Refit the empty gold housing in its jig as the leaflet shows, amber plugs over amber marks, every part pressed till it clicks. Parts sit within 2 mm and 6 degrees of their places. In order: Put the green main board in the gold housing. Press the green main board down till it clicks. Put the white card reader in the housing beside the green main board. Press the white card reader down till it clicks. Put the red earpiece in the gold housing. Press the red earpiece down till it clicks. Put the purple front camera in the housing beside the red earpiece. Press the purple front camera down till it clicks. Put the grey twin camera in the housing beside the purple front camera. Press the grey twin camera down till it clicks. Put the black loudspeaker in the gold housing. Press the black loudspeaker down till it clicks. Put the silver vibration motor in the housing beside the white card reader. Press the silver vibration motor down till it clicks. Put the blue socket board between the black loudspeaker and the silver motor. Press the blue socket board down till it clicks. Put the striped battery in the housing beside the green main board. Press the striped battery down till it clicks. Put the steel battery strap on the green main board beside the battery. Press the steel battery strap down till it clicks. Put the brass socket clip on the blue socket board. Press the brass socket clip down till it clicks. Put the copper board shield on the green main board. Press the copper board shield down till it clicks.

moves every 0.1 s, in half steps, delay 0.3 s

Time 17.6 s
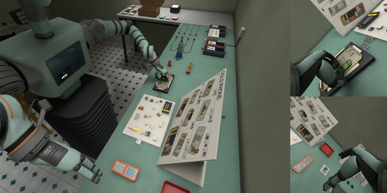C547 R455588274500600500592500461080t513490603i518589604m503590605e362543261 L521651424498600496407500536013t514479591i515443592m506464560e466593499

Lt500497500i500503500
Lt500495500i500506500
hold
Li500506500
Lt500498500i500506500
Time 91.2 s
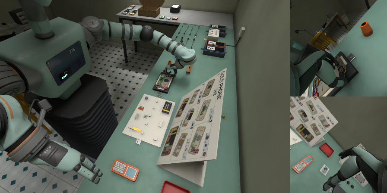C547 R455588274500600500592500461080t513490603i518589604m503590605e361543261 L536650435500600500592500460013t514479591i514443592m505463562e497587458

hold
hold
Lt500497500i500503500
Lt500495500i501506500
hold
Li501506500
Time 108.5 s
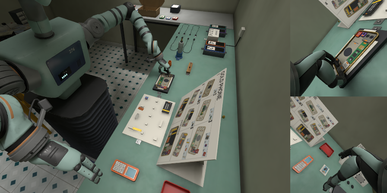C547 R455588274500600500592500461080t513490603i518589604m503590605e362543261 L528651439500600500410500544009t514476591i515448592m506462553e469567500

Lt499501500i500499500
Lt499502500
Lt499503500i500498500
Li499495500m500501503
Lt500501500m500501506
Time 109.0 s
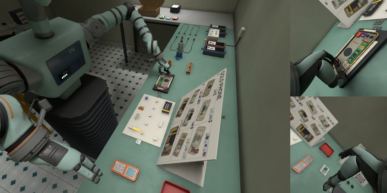C547 R455588274500600500592500461080t513490603i518589604m503590605e362543261 L528651439500600500410500544009t514476591i515448592m506462553e469567500

Lm500501506
Lm500500505
L498496499m500500504
L498494499
L501494503
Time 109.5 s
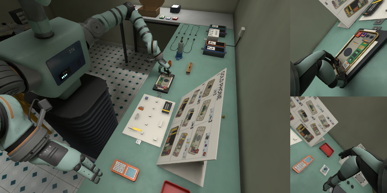C547 R455588274500600500592500461080t513490603i518589604m503590605e362543261 L528651439500600500410500544013t514479591i514443592m506464559e469567500

L502496505
hold
hold
hold
Lt501495500i501505500
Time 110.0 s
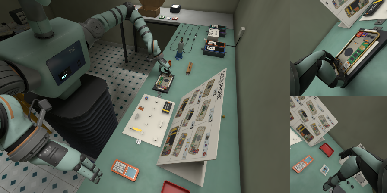C547 R455588274500600500592500461080t513490603i518589604m503590605e362543261 L528650440500600500410500544013t514479591i514443592m506464562e469567500

hold
Li501505500
Li500505500
Lt500499500i501505500
Lt500498500i501505500
Lt500498500i501505500
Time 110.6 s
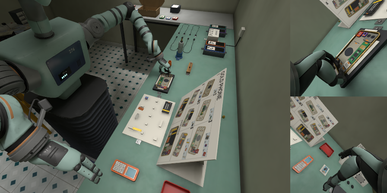C547 R455588274500600500592500461080t513490603i518589604m503590605e362543261 L528650440500600500410500544006t515474591i515448592m506464562e469567500

Lt500497500i500505500
Lt500496499i500505499
Lt500496499
Lt499496500
Lt500496500i500501500
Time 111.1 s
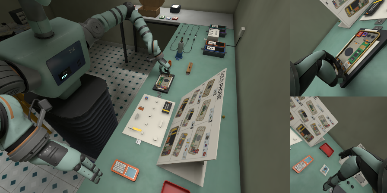C547 R455588274500600500592500461080t513490603i518589604m503590605e362543261 L528650440500600500410500544000t515471591i516456592m506464562e469567500

L499498502t500496500
Lt500495500
L499500502t500498499i500503499
L499504502i501503498m500500498
L497506501t501498498m500500497
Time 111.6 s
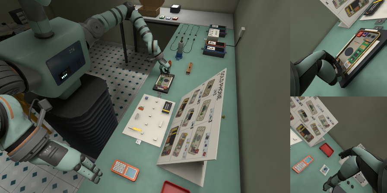C547 R455588274500600500592500461080t513490603i518589604m503590605e362543261 L529650440500600500410500544000t515466591i516457592m506464562e469567500

hold
L498500499500498500500m500500498
L498500499500492500500m500500498
L498500499500488500500
L498500499500488500500
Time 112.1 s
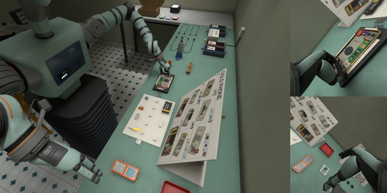C547 R455588274500600500592500461080t513490603i518589604m503590605e362543261 L529651440500600500410500543000t515466590i517458591m506464559e469568500

L498500499500488500500e506504496
L497500501500486500500
L497500501500490500500
hold
L497498501500498500500
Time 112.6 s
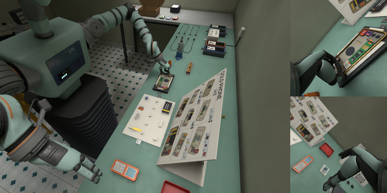C547 R455588274500600500592500461080t513490603i518589604m503590605e362543261 L529651440500600500405500533000t515466590i517458591m506464558e470568500

L497494501
L498492499
L498490499t500498499
hold
hold
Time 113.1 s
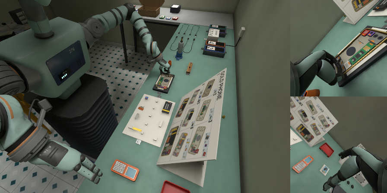C547 R455588274500600500592500461080t513490603i518589604m503590605e362543261 L529651440500600500405500531000t515466590i517458591m506464558e470568500

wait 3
L498498499
L496500499
hold
hold
L499498502
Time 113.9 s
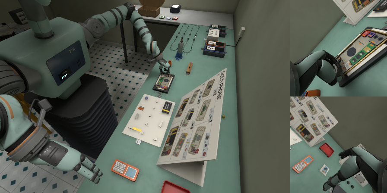C547 R455588274500600500592500461080t513490603i518589604m503590605e362543261 L529650440500600500405500531000t515466590i517458591m506464558e470568500

L499500502
L498502499
L498504499i500502499
L497502501500496500500t500499499
L497502501500492500500t500498499
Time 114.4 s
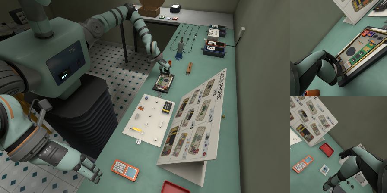C547 R455588274500600500592500461080t513490603i518589604m503590605e362543261 L529651440500600500405500531000t515466590i517458591m506464558e470569500

L497504501
L497508501i500502499
L497514501
L497518501
hold
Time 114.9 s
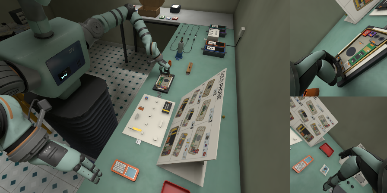C547 R455588274500600500592500461080t513490603i518589604m503590605e362543261 L529652440500600500404500527000t514467590i516458591m506464558e470570500

hold
L497508501
L497500501
L497492501
L497486501
